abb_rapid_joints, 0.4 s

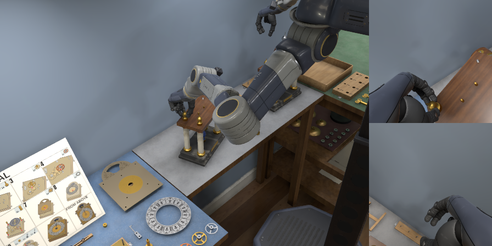R joints 75 85 -106 120 42 -62 70, 444 -281 1133, 0 -1 -100, 98 -18 1, 28, tips 15 25 125, 24 68 125, 6 68 125, -10 40 66, -21 39 59. L joints 73 67 -110 102 40 -47 39, 480 264 1037, -1 0 -100, -99 14 1, 11, tips 17 -35 123, 23 -61 125, 6 -61 125, -10 -40 61, -21 -39 55. Torso joints 795. Base. Camera -210 1108 1889, 49 -60 -63, -80 -59 -7
T_ROB_R: MoveAbsJ [74.8,84.8,-105.9,120.0,41.8,-62.1,69.9], vmax, fine, tool0;
T_ROB_R: g_MoveTo 27.6;
T_ROB_R: Set_thumb [14.7,25.4,124.7];
T_ROB_R: Set_index [23.7,67.9,125.4];
T_ROB_R: Set_middle [6.2,68.1,125.2];
T_ROB_R: Set_ring [-9.8,40.2,65.8];
T_ROB_R: Set_little [-21.3,39.2,59.2];
T_ROB_L: MoveAbsJ [73.2,66.7,-109.6,102.2,39.6,-46.6,38.9], vmax, fine, tool0;
T_ROB_L: g_MoveTo 11.1;
T_ROB_L: Set_thumb [17.1,-35.0,123.3];
T_ROB_L: Set_index [23.0,-60.8,124.6];
T_ROB_L: Set_middle [6.1,-61.3,124.7];
T_ROB_L: Set_ring [-9.8,-40.0,61.4];
T_ROB_L: Set_little [-20.6,-39.1,55.4];
Set_torso [794.7];
Set_base [0.0,0.0,0.0];

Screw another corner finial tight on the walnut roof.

T_ROB_R: MoveAbsJ [74.8,84.9,-105.9,120.1,41.7,-62.2,70.0], vmax, fine, tool0;
T_ROB_R: g_MoveTo 27.7;
T_ROB_R: Set_thumb [14.6,25.5,124.7];
T_ROB_R: Set_index [23.7,68.0,125.4];
T_ROB_R: Set_middle [5.7,68.4,125.1];
T_ROB_R: Set_ring [-9.8,40.2,66.1];
T_ROB_R: Set_little [-21.0,39.1,59.2];
T_ROB_L: MoveAbsJ [69.3,79.8,-116.5,93.2,85.7,-28.3,-12.8], vmax, fine, tool0;
T_ROB_L: g_MoveTo 0.0;
T_ROB_L: Set_thumb [15.1,-45.7,119.4];
T_ROB_L: Set_index [22.3,-56.5,123.3];
T_ROB_L: Set_middle [6.0,-54.0,122.4];
T_ROB_L: Set_ring [-9.8,-40.6,58.1];
T_ROB_L: Set_little [-20.7,-39.7,52.5];
Set_base [0.0,0.1,0.0];
